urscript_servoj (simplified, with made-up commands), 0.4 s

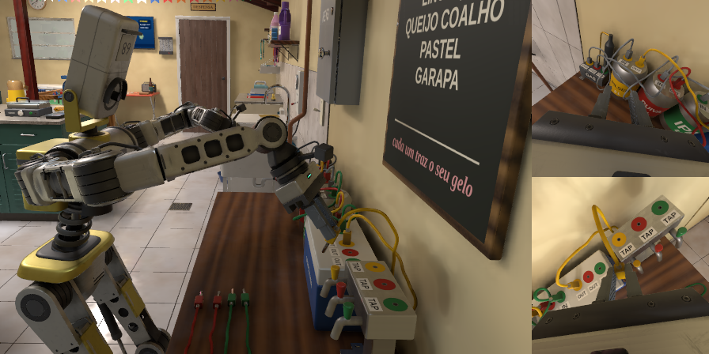R joints 107 39 -93 63 -101 72 -136, 668 -314 248, 59 -9 -81, -29 -95 -10, 17. L joints 113 68 -99 132 43 -95 89, 474 328 254, 77 42 -48, 49 -87 1, 32. Torso joints 407. Base. Camera 619 -1019 553, -10 95 -28, 99 11 2
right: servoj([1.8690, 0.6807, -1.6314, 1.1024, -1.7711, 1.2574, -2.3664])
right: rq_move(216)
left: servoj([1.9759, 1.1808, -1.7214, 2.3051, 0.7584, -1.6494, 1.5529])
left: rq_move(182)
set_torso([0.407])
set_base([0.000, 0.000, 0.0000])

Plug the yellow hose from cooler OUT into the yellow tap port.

right: servoj([1.8228, 0.6551, -1.6466, 1.0095, -1.9289, 0.9821, -2.4758])
right: rq_move(255)
set_base([0.000, 0.000, 0.0002])
